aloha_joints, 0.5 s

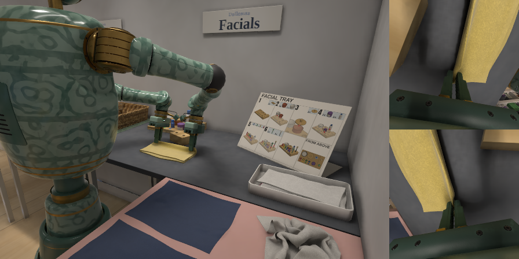R joints 79 37 -106 79 118 -87 -22, 448 -250 30, -27 -1 -96, 96 -1 -27, 5. L joints 63 -11 -74 42 100 -110 -5, 448 -47 29, -27 1 -96, -96 1 27, 8. Torso joints 374. Base. Camera -417 -748 448, 83 47 -31, 49 -87 1
[1.092, -0.184, -1.293, 0.737, 1.741, -1.917, -0.079, 0.08, 1.372, 0.651, -1.849, 1.374, 2.051, -1.527, -0.392, 0.04, 0.374, 0.000, 0.000, 0.000]

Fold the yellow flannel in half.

[1.093, -0.199, -1.292, 0.701, 1.726, -1.897, -0.108, 0.05, 1.363, 0.637, -1.845, 1.344, 2.053, -1.526, -0.409, 0.00, 0.374, 0.000, 0.000, 0.000]
